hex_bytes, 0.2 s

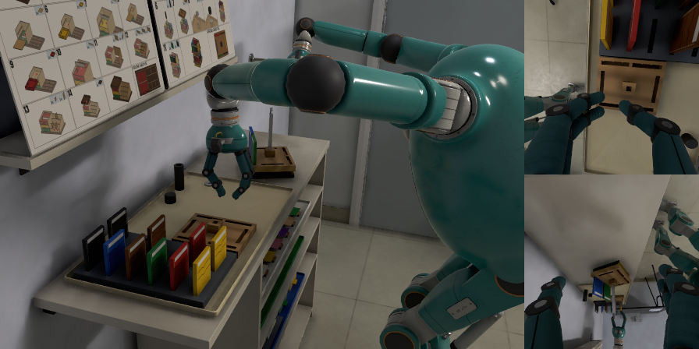R 116 438 1672, -17 82 -54, 95 -1 -30, 126, tips 0 -75 146, 12 74 147, -12 74 147. L -56 487 1028, 7 99 -13, -96 10 26, 19, tips 0 19 145, 12 -17 147, -12 -17 146. Base. Camera 611, 1 40 92, 100 -3 0

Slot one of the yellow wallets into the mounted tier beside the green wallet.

800800800800800800000800800800800800800800800800AC779488278E862832D91800800800800800800800800800800800800
